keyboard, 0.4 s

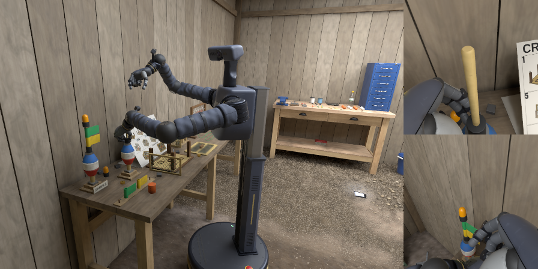R -341 133 1285, 4 77 -64, -100 0 -5, 33, tips 15 14 124, 15 79 125, 7 44 74, -10 40 66, -21 39 60. L -425 436 1308, 10 87 49, 98 -1 -19, 19, tips 15 -29 124, 24 -63 125, 6 -62 125, -10 -40 61, -21 -40 54. Base. Camera 1428, 1 29 96, 100 -2 0

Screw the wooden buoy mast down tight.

L> a2 r1 w1 e24 x15 thumb 0 4 2 index 0 -1 1 middle 0 -1 1 ring 0 -1 -3 little -1 0 -2
